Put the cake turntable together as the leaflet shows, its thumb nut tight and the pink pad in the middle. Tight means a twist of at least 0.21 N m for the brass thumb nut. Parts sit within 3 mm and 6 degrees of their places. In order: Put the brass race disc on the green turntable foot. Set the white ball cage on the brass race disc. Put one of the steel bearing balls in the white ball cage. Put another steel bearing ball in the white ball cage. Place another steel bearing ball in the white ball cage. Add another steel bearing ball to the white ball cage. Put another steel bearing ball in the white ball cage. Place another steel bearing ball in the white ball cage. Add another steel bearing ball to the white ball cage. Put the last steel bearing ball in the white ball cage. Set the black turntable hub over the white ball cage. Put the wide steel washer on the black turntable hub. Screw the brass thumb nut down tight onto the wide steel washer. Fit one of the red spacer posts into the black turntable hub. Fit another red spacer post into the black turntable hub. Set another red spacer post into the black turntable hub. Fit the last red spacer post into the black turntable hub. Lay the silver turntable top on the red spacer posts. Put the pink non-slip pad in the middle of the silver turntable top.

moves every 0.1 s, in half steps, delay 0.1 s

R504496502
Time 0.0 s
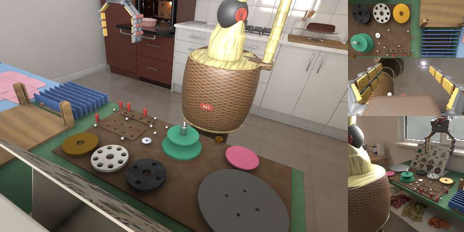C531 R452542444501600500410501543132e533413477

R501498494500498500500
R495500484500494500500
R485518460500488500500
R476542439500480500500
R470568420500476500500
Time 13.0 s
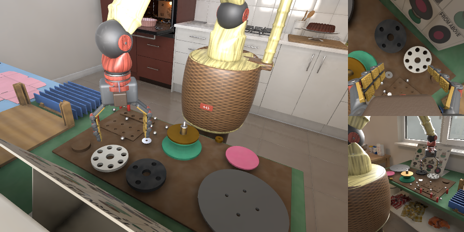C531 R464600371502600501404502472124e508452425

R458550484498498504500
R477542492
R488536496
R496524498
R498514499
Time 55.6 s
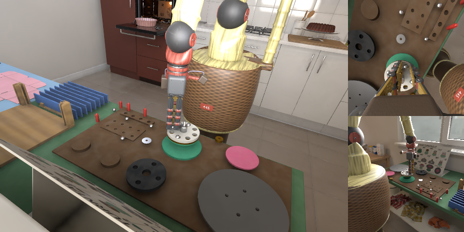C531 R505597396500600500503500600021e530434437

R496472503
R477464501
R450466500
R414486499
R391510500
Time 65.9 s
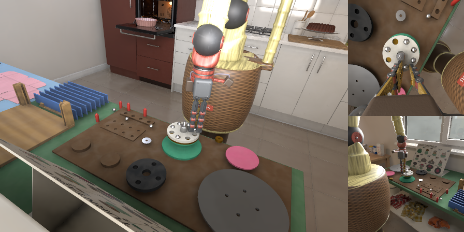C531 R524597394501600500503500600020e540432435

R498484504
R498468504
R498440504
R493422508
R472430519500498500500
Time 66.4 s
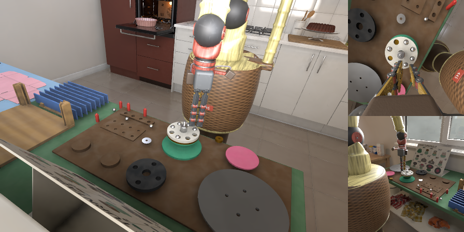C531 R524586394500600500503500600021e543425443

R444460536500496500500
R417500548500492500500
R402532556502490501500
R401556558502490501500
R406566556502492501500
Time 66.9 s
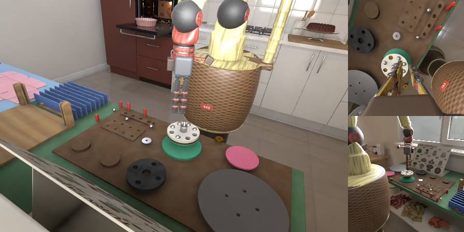C531 R504588405501600500496500600021e533426447

R417570553501492503500
R425566546501494503500
R444558536501494503500
R461548526
R474536518
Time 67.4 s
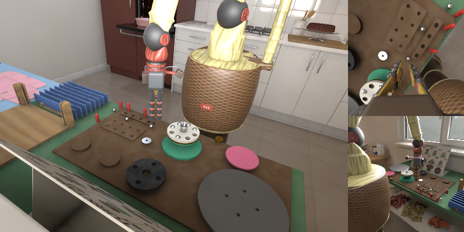C531 R487604415502600500491500600021e516438444

R484526512499498502500
R492516507
R498510504
hold
hold
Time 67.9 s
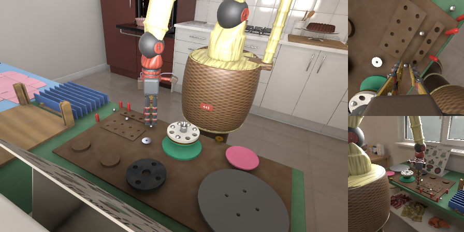C531 R484608417501600500490500599021e512441443

hold
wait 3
R503498499
hold
hold
hold
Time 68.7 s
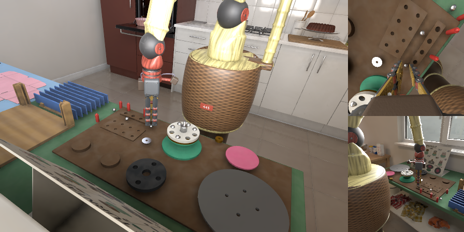C531 R485609417501600500490500599021e512441443

R504500502
R504504502
R504510502
R502510501
R502510501
R502506501
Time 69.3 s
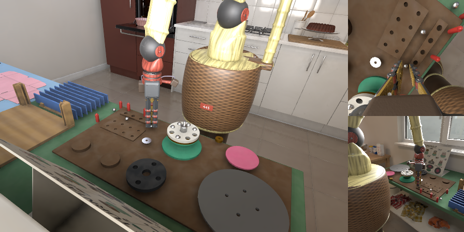C531 R485611416501600500490500599021e511443442

R505502496
R504498488
R504496484
R502496483
R501496485
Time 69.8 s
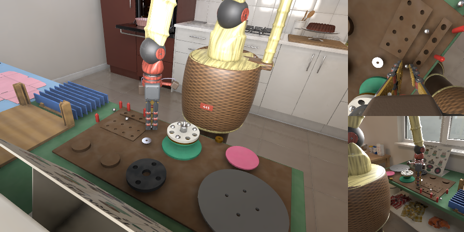C531 R486612413501600500490500599021e511444440

R501498485
R502498483
R503498486
R502502492
R501506498
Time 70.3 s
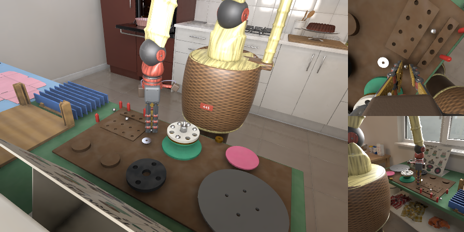C531 R486613410501600500490500599021e512445438

R502506501
hold
hold
hold
R502496501500500500491
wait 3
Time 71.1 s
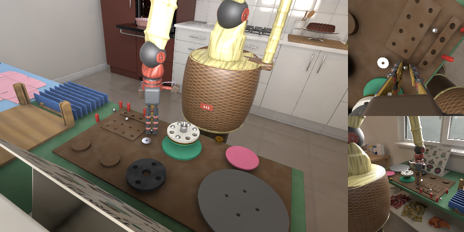C531 R486613410501600500490500599021e512446437

hold
hold
hold
hold
R502484501
R505468498500504500500
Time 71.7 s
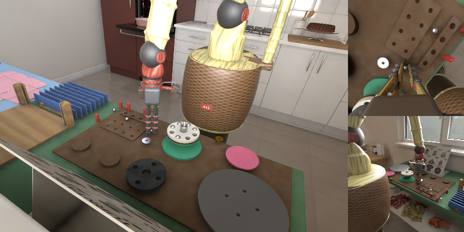C531 R486613410501600500490500599014e512445437

R516442491499512502500
R531422485500520500500
R550408470500534500500
R567406461500546500500
R580412452500554500500
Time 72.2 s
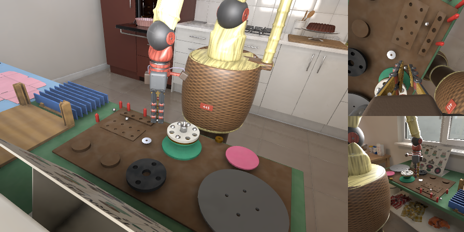C531 R495594404500600500513500599014e526432443

R588422447501560498500
R591438445499562497500
R590454447499562497500
R577476455499554497500
R559494466499542497500
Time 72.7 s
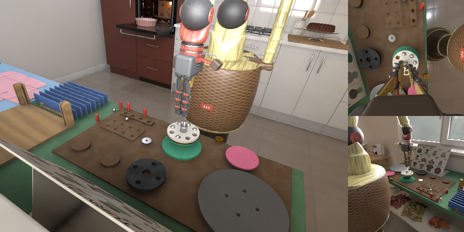C531 R517580391499600500560501580014e542424445

R540510476499530497500
R526522485499520497500
R515540492499512497500
R509554496498506499500
R504550500
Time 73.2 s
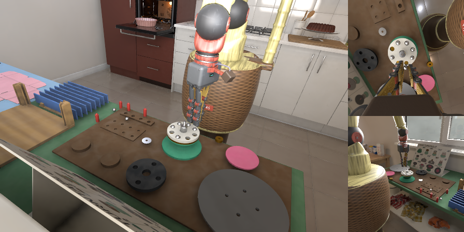C531 R523590386500600501573500569014e543429437

R502536501
R500520504
R500510504
R499502502
hold
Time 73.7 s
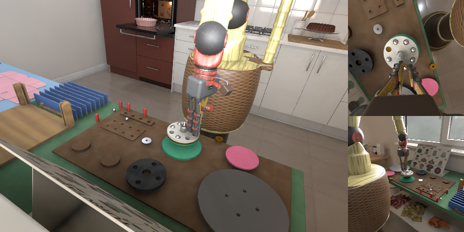C531 R524594386500600500573500569014e541432433

hold
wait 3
R496496503
hold
hold
hold
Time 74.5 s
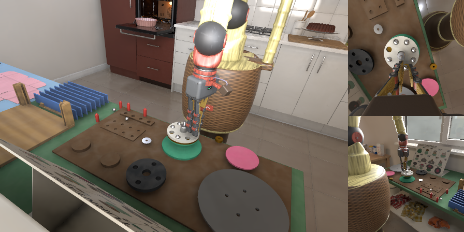C531 R523594386500600500573500569014e541432433

R500500504
R501502503
R501508503
R499510502
hold
hold
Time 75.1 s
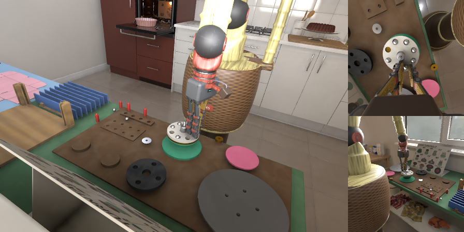C531 R523597386500600500573500569014e541434432

hold
hold
R499498502500500500506
hold
hold
hold
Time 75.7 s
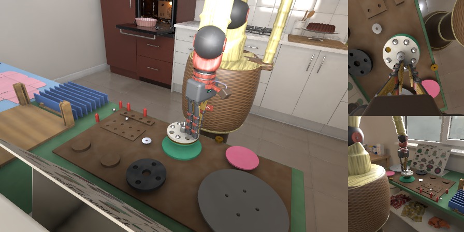C531 R523597386500600500573500569014e541434432

hold
hold
hold
hold
R499488502
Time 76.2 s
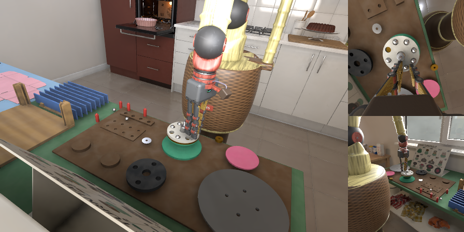C531 R523597386499600500573500569020e541434432

R498476504
R500450504
R500422504
R484418512500504500500
R456446531501508498500
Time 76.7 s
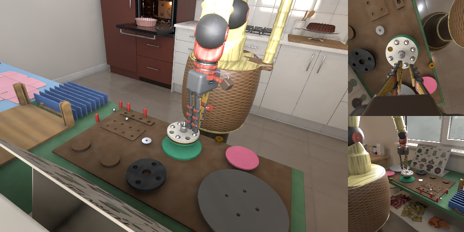C531 R523585387499600500573501569020e544426441

R424484548501510498500
R403512561501512498500
R396528566500514500500
R394534570501516503500
R394536570501516503500
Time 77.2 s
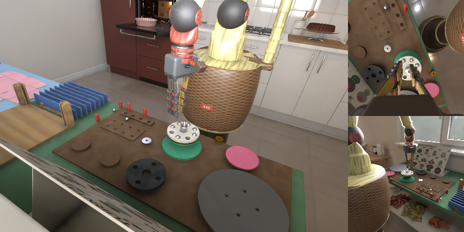C531 R502585399501600500579499561020e531427446

R394538570501516503500
R397542569501514503500
R398546567501514503500
R401548565501514503500
R409546560503514504500
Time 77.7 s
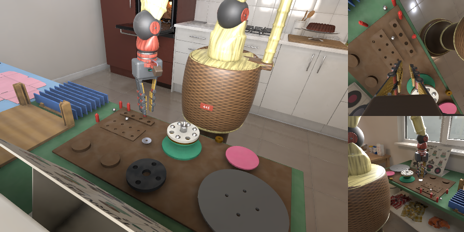C531 R473597418501600499587499548020e512436450

R425542550503512504500
R443534538501508503500
R461526526501506503500
R474520518
R487516511501502503500
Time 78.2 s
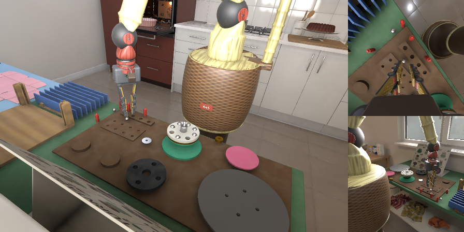C531 R459606427501600500591499542020e500443452

R494512506
hold
R502500501
hold
hold
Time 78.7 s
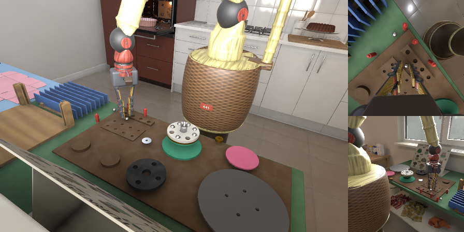C531 R458608427500600500591500542020e499445452

hold
hold
R504498500
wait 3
R504500500
R505504498
R505508498
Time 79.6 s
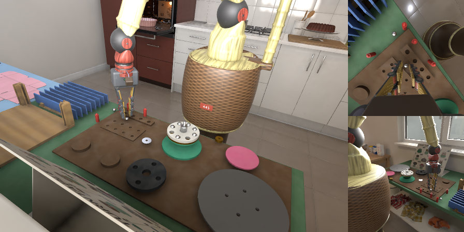C531 R459609427500600500591500542020e499445451

R503510499
R502508501
R502504501
R496500498
R490498497
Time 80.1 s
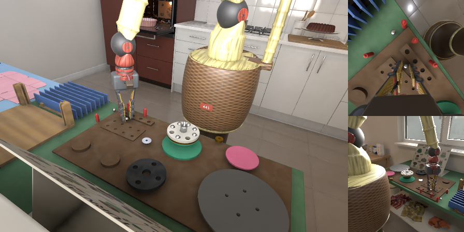C531 R459612427500600500591500542020e498447450

R485496494
R487498495
R493500496
R500504500
hold
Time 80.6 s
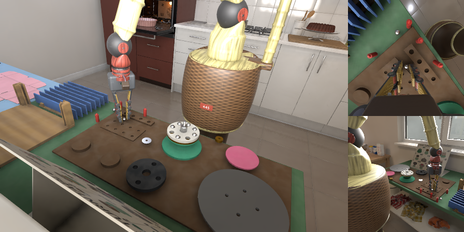C531 R456612425500600500591500542020e496449450

hold
hold
hold
R502496501500500500492
hold
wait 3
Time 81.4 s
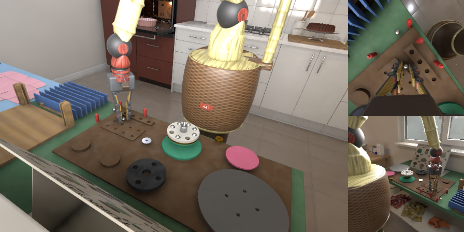C531 R456613426500600500591500542019e496449450

hold
hold
R502498501500500500497
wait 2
R506486497
R513472493500498500500
R530454478500494500500
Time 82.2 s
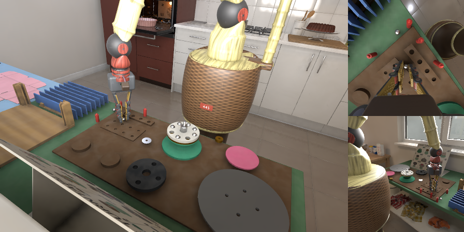C531 R456612425500600500591500542015e498447450

R552446462500492500500
R573444444500488500500
R587448436500484500500
R593454430498482499500
R594458428498482499500
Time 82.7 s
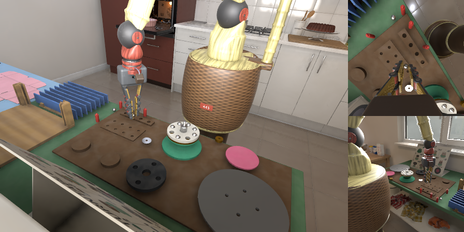C531 R472599413499600501586500551015e513437446

R596464427499480497500
R596470427499480497500
R590478430499482497500
R581486439499486497500
R561494454499490497500
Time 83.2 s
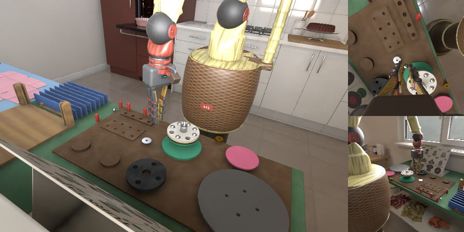C531 R495592395499600501577500564015e528433439

R545498467498492499500
R529502479498494499500
R518506487
R510508494499498497500
R504506497
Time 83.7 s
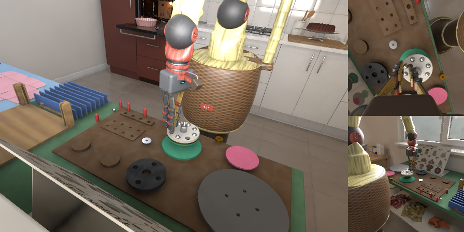C531 R505593388499600500573500568015e532434435

hold
hold
R501496503
hold
hold
hold
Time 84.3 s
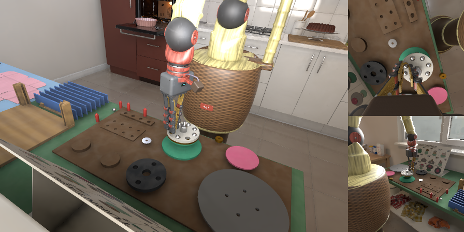C531 R505594387500600500573500568015e531434435

R499498502
R498498504
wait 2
R499496502
hold
R499498502
R499502502
R499504502
R501508503
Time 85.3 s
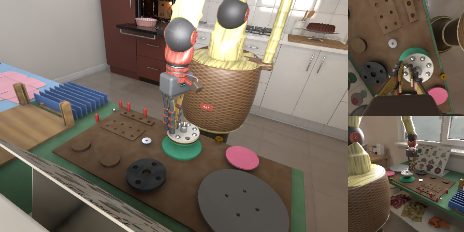C531 R505594387500600500573500568015e531435434

R501510503
R501508503
R499502502
hold
R499498502
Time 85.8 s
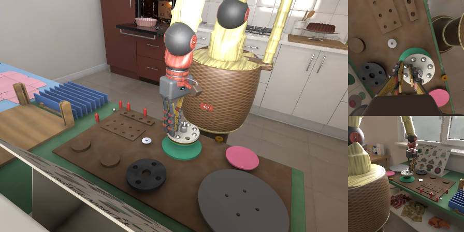C531 R505597387500600500573500568015e530436433

hold
hold
R501496503500500500506
hold
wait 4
R499490502
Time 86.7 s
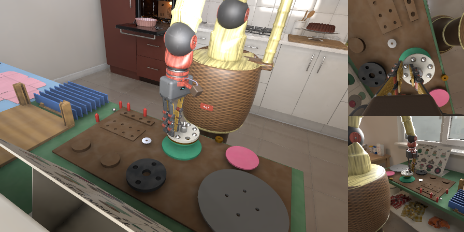C531 R505597387500600500573500568021e530436433

R499474502
R483464518500502500500
R456464544500510500500
R427478572500516500500
R408494587500522500500
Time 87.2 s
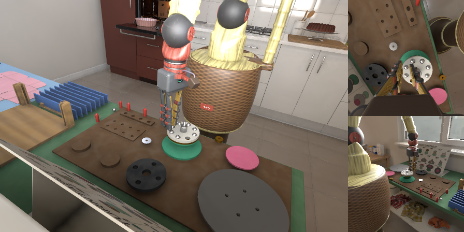C531 R499590393500600500576500565021e528431441

R400510596500524500500
R398518597502524501500
R400522596502522501500
R401526594502522501500
R403530595502524501500
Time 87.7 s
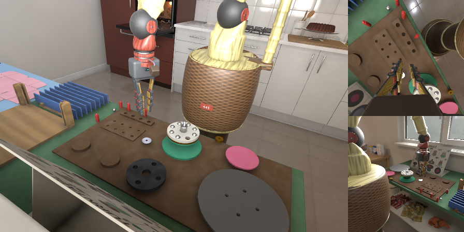C531 R474594416501600499587499549021e512435451

R401532594503524504500
R404536594503522504500
R407538588503522504500
R420536577501520503500
R438530560501514503500
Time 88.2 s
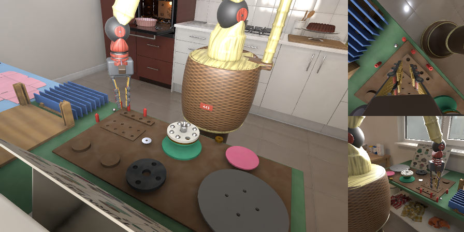C531 R449604439501600500595499530021e495444461

R459524542503510504500
R474520527503506504500
R484516516502504501500
R491512509
hold
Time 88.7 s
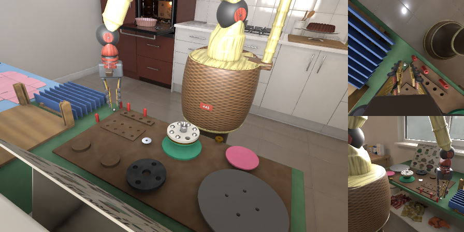C531 R440610447501600500597499523021e488449464

R501500503
hold
hold
hold
hold
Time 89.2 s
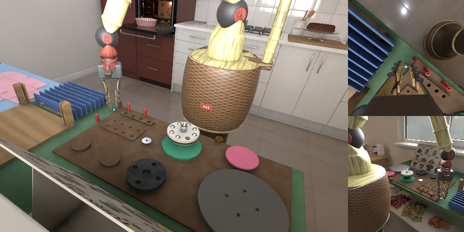C531 R440611448501600500597499523021e488449464

R503498499
R504496497
hold
R504496500
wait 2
R503500499
